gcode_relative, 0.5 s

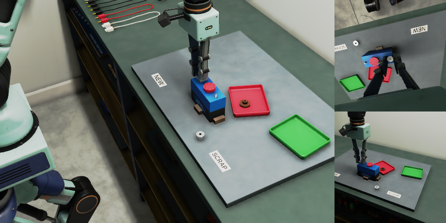R 520 -57 110, 0 0 -100, 1 100 0, 20. Base. Camera 78 -808 761, 31 68 -67, 88 -47 -7

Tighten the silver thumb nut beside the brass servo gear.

G91 G1 X0.0 Y0.0 Z0.0 A0.2 B0.3 C-57.9 S15.3
